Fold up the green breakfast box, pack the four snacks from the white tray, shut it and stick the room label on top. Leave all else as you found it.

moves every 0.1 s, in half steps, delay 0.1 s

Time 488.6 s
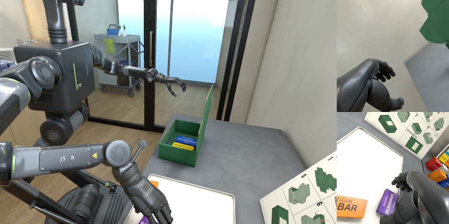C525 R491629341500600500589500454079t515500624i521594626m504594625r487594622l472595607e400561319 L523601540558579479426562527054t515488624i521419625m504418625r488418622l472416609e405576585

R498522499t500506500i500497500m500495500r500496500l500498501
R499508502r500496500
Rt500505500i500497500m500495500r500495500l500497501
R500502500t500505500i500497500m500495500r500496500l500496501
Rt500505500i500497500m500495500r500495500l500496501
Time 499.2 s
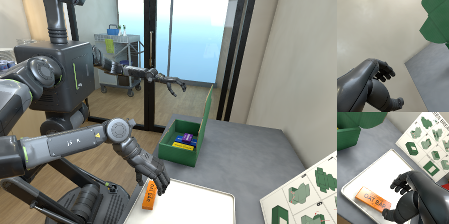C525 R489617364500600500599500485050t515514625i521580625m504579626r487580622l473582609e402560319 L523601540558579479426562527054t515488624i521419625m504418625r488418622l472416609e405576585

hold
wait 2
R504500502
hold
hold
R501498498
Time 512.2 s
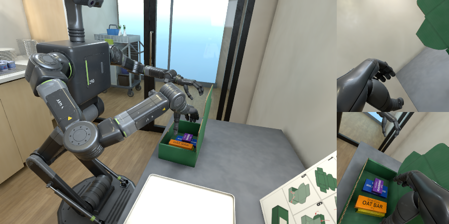C525 R519599430508599511555486582096t515488623i521606624m504606626r487607622l472604602e439580368 L550601527551579466435562544054t515488624i521419625m504418625r488418622l472416609e447576599

R495498509502490501500 B506516476
R497498510500490500500 B505515477
R497498510500490500500 B505514477
R494498511500492500500 B504514479
R494498508500492500500 B504513481
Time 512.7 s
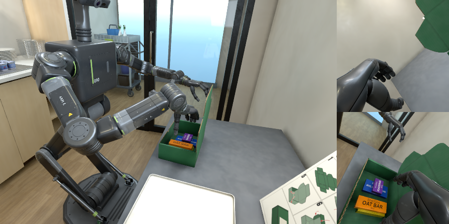C525 R519599430508599512555486582096t515488623i521606624m504606626r487607622l472604602e437580373 L558601521549579462438562549054t515488624i521419625m504418625r488418622l472416609e460576601

R495498509500492500500 B504512482
R496498507500494500500 B504511483
R497498505500494500500 B503510484
R497498505 B503509487
R495496504501496498500 B502507489
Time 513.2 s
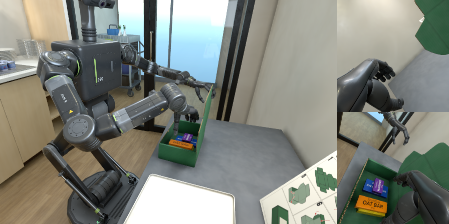C525 R519599430507599511555486582096t515488623i521606624m504606626r487607622l472604602e436580378 L565601516546579459442562553054t515488624i521419625m504418625r488418622l472416609e473576602

R496498503501496498500 B502506491
R496498503 B502505493
R497498501500498500500 B501504495
R497498501
hold
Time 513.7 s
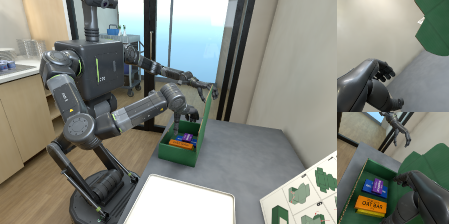C525 R519599430508599512555486582096t515488623i521606624m504606626r487607622l472604602e435580379 L567601514545579458443562555054t515488624i521419625m504418625r488418622l472416609e477576602

hold
hold
hold
hold
hold
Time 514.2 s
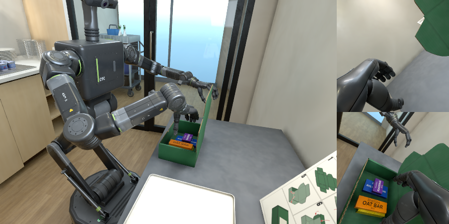C525 R519599430508599512555486582096t515488623i521606624m504606626r487607622l472604602e435580379 L567601514545579458443562555054t515488624i521419625m504418625r488418622l472416609e477576602

hold
hold
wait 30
R495482497505514491500
R492468498508528484500
R490460497510534480500
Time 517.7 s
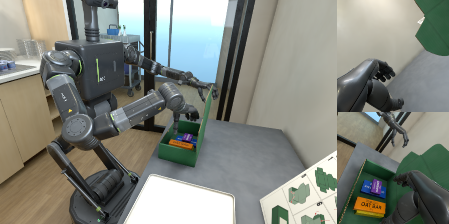C525 R519596430514598513562481576096t515488623i521606624m504606626r487607622l472604602e431581377 L567601514545579458443562555054t515488624i521419625m504418625r488418622l472416609e477576602

R492460498510534480500
R492460498510534480500
R493460501510534480500
R494462499510534480500
R492462498510534480500
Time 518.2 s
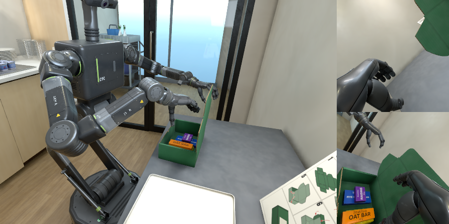C525 R518586430535593514577463552096t515488623i521606624m504606626r487607622l472604602e423585374 L567601514545579458443562555054t515488624i521419625m504418625r488418622l472416609e477576602

R492462498510534480500
R493462501510534480500
R493462501510534480500
R493464501510534480500
R496462500510534480500
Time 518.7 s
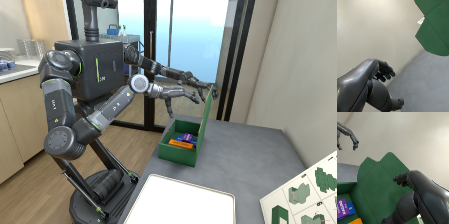C525 R517576430555583508580445523096t515488623i521606624m504606625r487607622l472604602e420592379 L567601514545579458443562555054t515488624i521419625m504418625r488418622l472416609e477576602

R496462500510534480500
R497462501510536480500
R507464504509536482500
R541470512503536486500
R574476523498538490500
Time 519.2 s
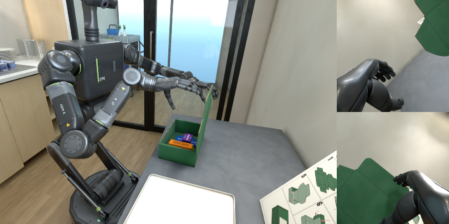C525 R520567430568573495573432494096t515488623i521606624m504606625r487607622l472604602e428600392 L567601514545579458443562555054t515488624i521419625m504418625r488418622l472416609e477576602

R593478528497540492500e598470567
R597482526497538492500e594442540
R598496502497526494500e569444520
R591516482499512497500e537468515
R560532479
